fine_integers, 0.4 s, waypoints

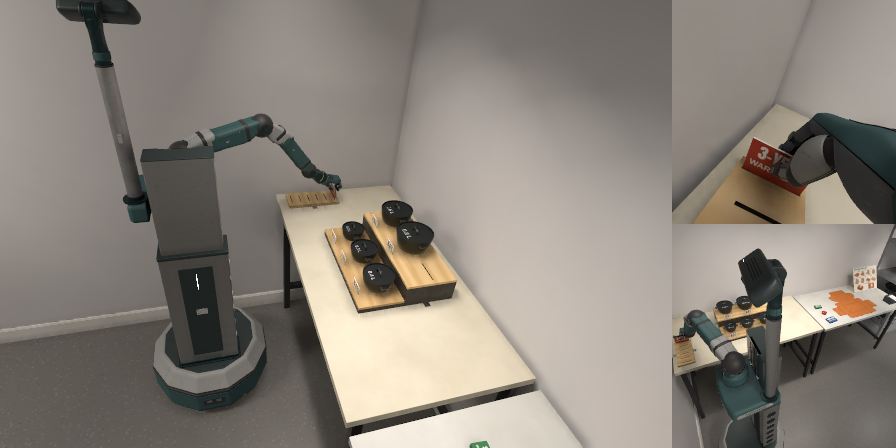R 311 -701 59, 35 -21 -91, -7 -98 20, 0, tips 15 40 124, 21 54 125, 5 54 125. Base. Camera -1496 -130 1151, 78 -26 -57, -27 -96 7
31133,-70089,5935,28856,-437,5299,0,1548,4010,12362,2111,5356,12483,450,5421,12454,0,0,0

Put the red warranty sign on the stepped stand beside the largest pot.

31116,-70082,10414,28847,-455,5284,0,1626,4952,12024,2057,4725,12228,465,5148,12307,27,0,0
